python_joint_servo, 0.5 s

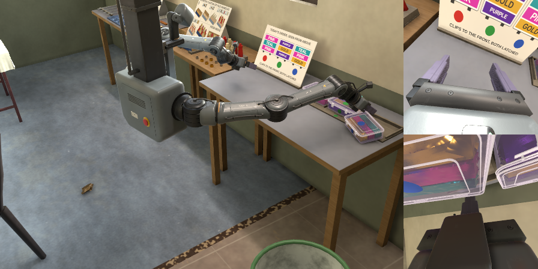R joints 89 50 -70 33 -47 -25 -92, 734 -700 877, 64 -44 -63, 56 83 0, 0. L joints 112 18 -106 89 -57 -33 -20, 704 45 915, 85 -5 -52, 0 -100 9, 90. Torso joints 159. Base. Camera -933 -1406 1857, 55 64 -54, 73 -68 -6
right.servo_j([1.559, 0.878, -1.217, 0.584, -0.815, -0.434, -1.600])
right.gripper.move(0.000)
left.servo_j([1.954, 0.313, -1.851, 1.546, -1.000, -0.570, -0.357])
left.gripper.move(0.090)
torso.move(0.159)
base.move(0.000, 0.000, 0.000)

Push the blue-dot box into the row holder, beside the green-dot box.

right.servo_j([1.534, 0.931, -1.207, 0.713, -0.842, -0.483, -1.526])
left.servo_j([1.954, 0.314, -1.851, 1.547, -1.000, -0.570, -0.356])
